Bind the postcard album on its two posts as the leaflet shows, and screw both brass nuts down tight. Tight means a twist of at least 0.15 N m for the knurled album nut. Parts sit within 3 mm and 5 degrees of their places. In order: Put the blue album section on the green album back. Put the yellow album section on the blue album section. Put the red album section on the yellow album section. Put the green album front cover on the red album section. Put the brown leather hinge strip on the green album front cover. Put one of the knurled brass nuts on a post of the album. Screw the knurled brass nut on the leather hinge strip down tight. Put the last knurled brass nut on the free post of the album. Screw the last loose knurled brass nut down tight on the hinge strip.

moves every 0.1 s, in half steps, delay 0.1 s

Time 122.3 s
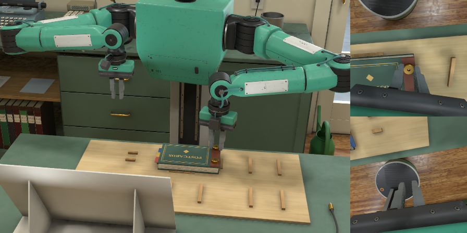C527 R456689665500600501401500512015e368647693 L537713624499600500591501459021e629649629

L501498502500588500500
L501498502498590501500
L501498502498590501500e502490499
L501498502500590500500
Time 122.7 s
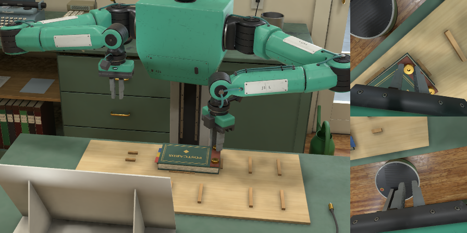C527 R455689665500600501401500512015e368647693 L537713624499600500547500412021e629649629

L501498502500590500500
L501498502500592500500
L501498502500590500500
L499498503500590500500e498494496
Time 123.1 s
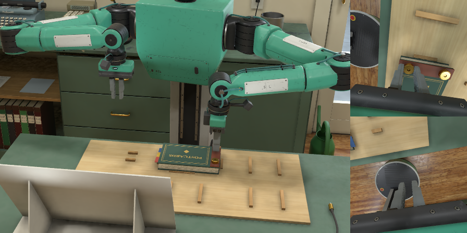C527 R455689665500600501401500512015e368647693 L537713624499600500480500402021e629648629

L498498501498590501500
L498498501498590501500
L501498502500592500500
L501498502500590500500e496490500
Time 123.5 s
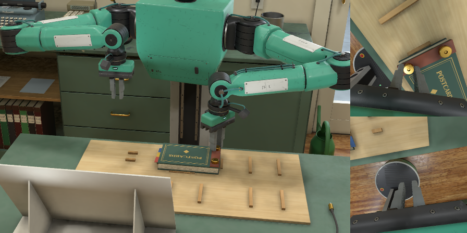C527 R456689665500600501401500512015e368647693 L537713624499600500422499438021e629647629

L498498501498590501500
L498498501498590501500
L498498501498590501500
L498498501499590503500
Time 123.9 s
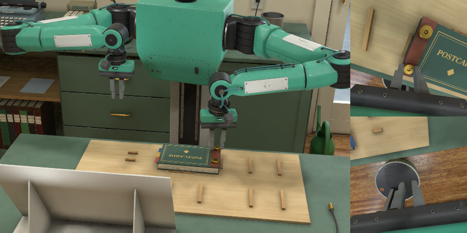C527 R456689665500600501401500512015e368647693 L537713624500600500400500502021e629646629

L498498501501590502500e500492500
L496498502500590500500
L496498502498590501500
L496498502499592503500
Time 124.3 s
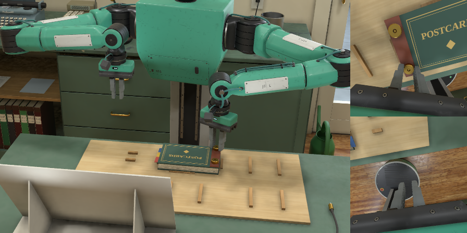C527 R456689665500600501401500512015e368647693 L537713624500600500424500565021e629645629

L497498503499592503500
L499498503500492500500
hold
hold
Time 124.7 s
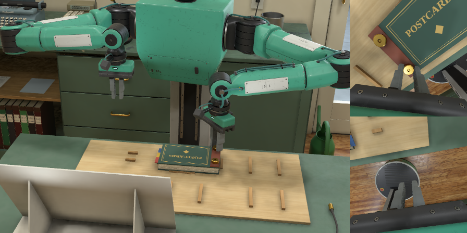C527 R455689665500600501401500512015e368647693 L537713624499600500442500581021e629646629

hold
hold
L501498502500514500500e495492498
L501498502500530500500
L499498503500536500500
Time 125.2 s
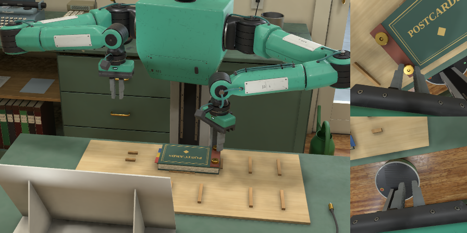C527 R455689665500600501401500512015e368647693 L537713624499600500444500583021e629645629

L499498503500536500500
L499498503500524500500
hold
hold
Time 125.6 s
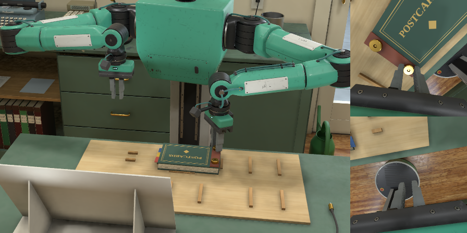C527 R456689665500600501401500512015e368647693 L537714624500600500464500593021e629645629

hold
hold
hold
L500498504
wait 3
L500498504500512500500
L500498504500522500500
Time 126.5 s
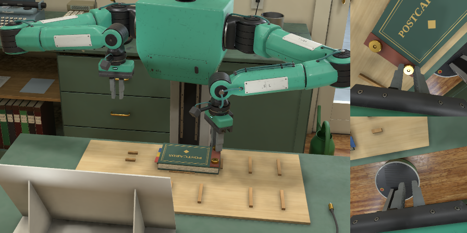C527 R456689665500600501401500512015e368646693 L537714624500600500465500594021e629645629

L499498503500518500500
L499498503
hold
hold
L499498503500504500515
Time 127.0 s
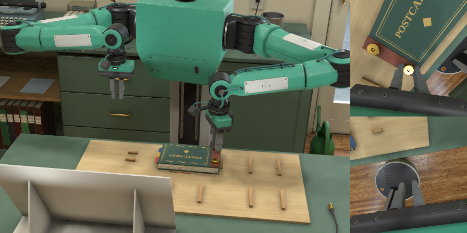C527 R456689665500600501401500512015e368646693 L537714624500600500473500596021e629645628

hold
hold
hold
L501490502
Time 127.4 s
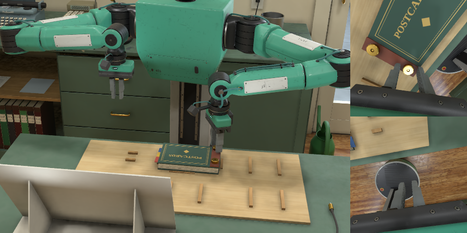C527 R455689665500600501401500512015e368646693 L537713624500600500475500597036e629645628

L501474502
L511456504
L531442511
L552434515
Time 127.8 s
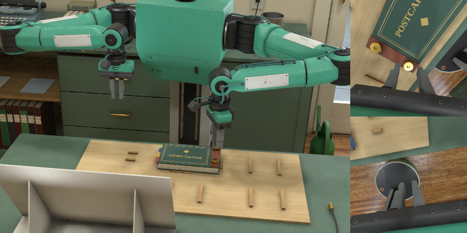C527 R455689665500600501401500512015e368647693 L538708624500600500475500597036e630643629

L569430518
L564442516
L538466512500500500500
L518482507
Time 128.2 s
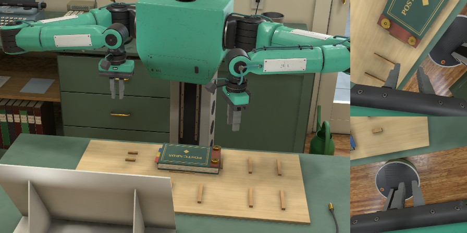C527 R456689665500600501401500512015e368647693 L551695627499600499475500597036e643639641

L512486503
L513486505
L514486507
L511484506e506534504
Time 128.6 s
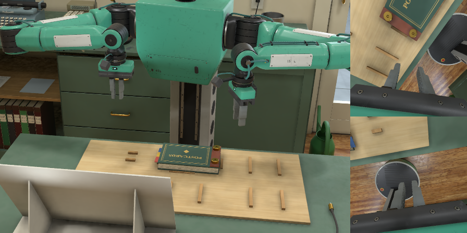C527 R455689665500600501401500512015e368647693 L555691628499600500475500597036e646639645

L511484506
Re499502498 L516488506e501582502
L515486504e494606496
L518490505e488618497
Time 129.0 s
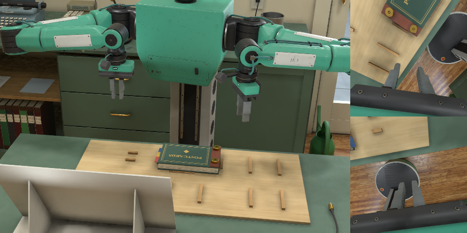C527 R456689665500600501401500512015e368647693 L557688629500600499475501597036e648646646

L520488506e485606500
L513490505e487568499
Le492526497
L499498503
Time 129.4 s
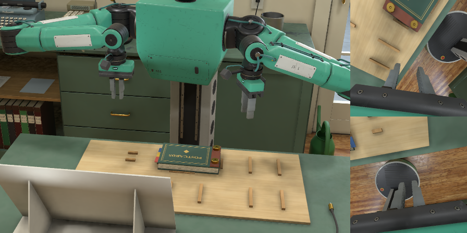C527 R456689665500600501401500512015e368647693 L561686630499600500475500597036e646665646

hold
hold
hold
hold
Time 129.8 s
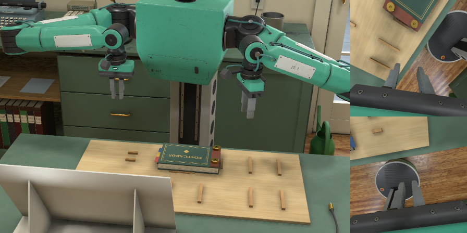C527 R456689665500600501401500512015e368647693 L561686630500600499475500597036e645666646

hold
hold
hold
hold
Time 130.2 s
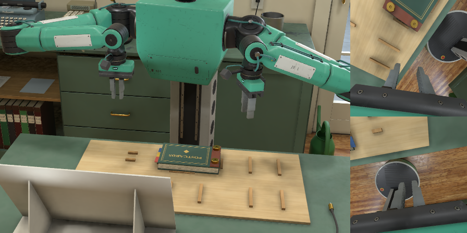C527 R456689665500600501401500512015e368647693 L561686630500600499475500597036e645666646

hold
hold
hold
hold
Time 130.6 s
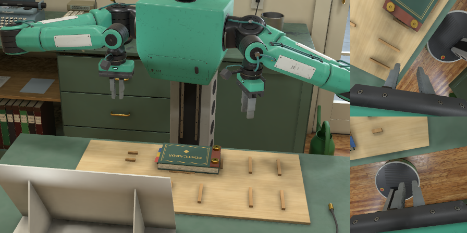C527 R456689665500600501401500512015e368647693 L561686630500600499475500597036e645666646

done
